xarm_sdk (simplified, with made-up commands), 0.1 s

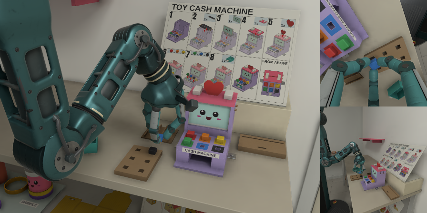R 380 100 82, 0 7 -100, -94 34 2, 17, tips 0 -16 152, 14 8 152, -15 9 152. Base. Camera 31 -450 456, 49 77 -42, 85 -52 3
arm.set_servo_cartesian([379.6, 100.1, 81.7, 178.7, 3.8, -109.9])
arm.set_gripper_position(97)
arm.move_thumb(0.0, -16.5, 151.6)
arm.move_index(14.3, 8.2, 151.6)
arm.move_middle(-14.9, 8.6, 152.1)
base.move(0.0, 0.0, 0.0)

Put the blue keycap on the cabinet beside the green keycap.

arm.set_servo_cartesian([422.4, 74.0, 101.7, 178.7, 7.0, -109.9])
arm.set_gripper_position(11)
arm.move_thumb(0.0, -4.6, 145.5)
arm.move_index(-0.6, -0.1, 142.8)
arm.move_middle(0.7, -0.2, 142.9)
